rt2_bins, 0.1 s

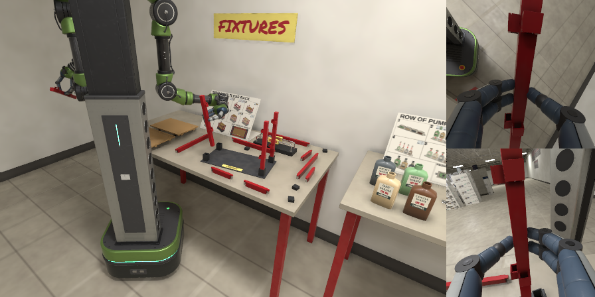R -23 -432 997, -77 61 -22, 63 77 -10, 14, tips 0 -16 144, 12 15 146, -12 15 146. L 245 441 1077, -36 29 -89, 3 95 30, 14, tips 0 16 145, 12 -15 145, -12 -15 145. Base. Camera -1363 -462 1477, 90 -4 -44, -3 -100 1

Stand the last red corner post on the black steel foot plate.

0 128 129 120 135 131 131 255 128 128 128 128 128 128 128 128 128 128 128 128 128 128 128 255 128 128 128 128 128 128 128 128 128 128 128 128
